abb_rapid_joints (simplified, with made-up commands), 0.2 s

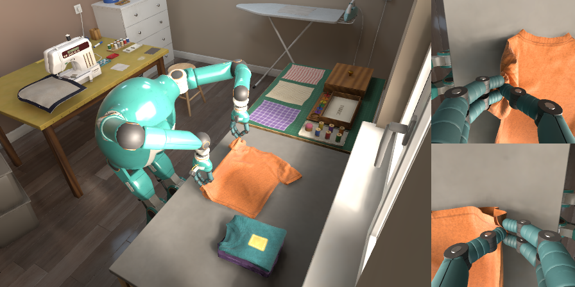R joints 138 59 -117 114 -70 60 70, 450 -130 74, -4 -1 -100, -100 0 4, 0, tips 0 -4 142, 12 7 145, -12 7 145. L joints 104 70 -65 112 -81 94 68, 466 185 130, -3 -1 -100, 100 2 -3, 0, tips 0 4 142, 12 -7 145, -12 -8 145. Torso joints 391. Base. Camera 1032 -913 1066, -42 66 -62, 86 51 -5
T_ROB_R: MoveAbsJ [138.3,58.9,-117.1,113.5,-70.3,59.8,69.9], v10, fine, tool0;
T_ROB_R: g_MoveTo 0.0;
T_ROB_R: Set_thumb [0.0,-4.2,142.4];
T_ROB_R: Set_index [11.5,7.1,145.3];
T_ROB_R: Set_middle [-11.5,6.5,145.1];
T_ROB_L: MoveAbsJ [104.3,70.1,-65.3,112.1,-81.4,93.7,67.8], v10, fine, tool0;
T_ROB_L: g_MoveTo 0.0;
T_ROB_L: Set_thumb [0.0,4.0,142.1];
T_ROB_L: Set_index [11.5,-6.7,144.8];
T_ROB_L: Set_middle [-11.5,-8.1,145.4];
Set_torso [391.4];
Set_base [0.0,0.0,0.0];

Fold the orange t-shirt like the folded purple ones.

T_ROB_R: MoveAbsJ [136.6,58.1,-115.8,109.0,-66.5,62.1,65.3], v100, fine, tool0;
T_ROB_R: Set_thumb [0.0,9.8,135.0];
T_ROB_R: Set_index [11.5,-6.8,138.9];
T_ROB_R: Set_middle [-11.5,-6.8,138.9];
T_ROB_L: MoveAbsJ [104.8,67.1,-65.8,104.8,-81.1,95.7,60.1], v150, fine, tool0;
T_ROB_L: Set_thumb [0.0,-9.6,134.8];
T_ROB_L: Set_index [11.5,5.4,139.0];
T_ROB_L: Set_middle [-11.5,6.3,138.6];
Set_base [0.2,-0.2,0.0];
